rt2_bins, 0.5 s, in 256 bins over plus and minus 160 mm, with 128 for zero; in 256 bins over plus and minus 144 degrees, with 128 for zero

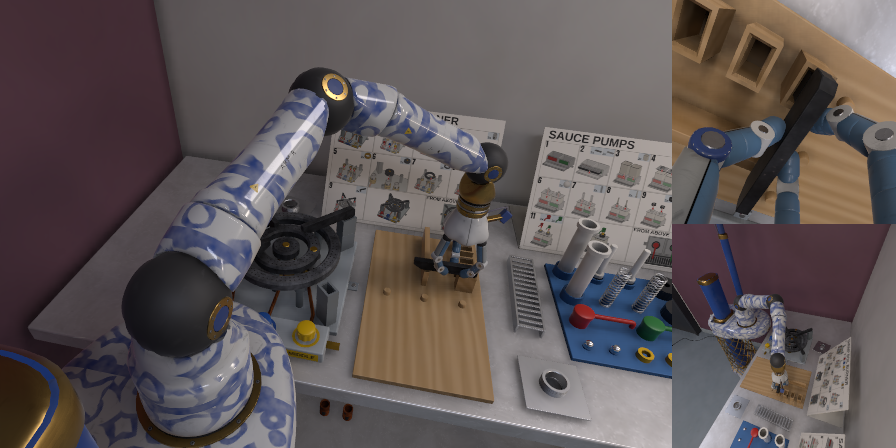R 485 -366 73, 0 -1 -100, -100 0 0, 22, tips 0 -7 146, 20 14 146, -20 15 146. Base. Camera -219 -205 701, 77 11 -62, 18 -98 6

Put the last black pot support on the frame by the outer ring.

0 128 128 165 128 128 128 220 128 128 128 128 128 128 128 128 128 128 128 128
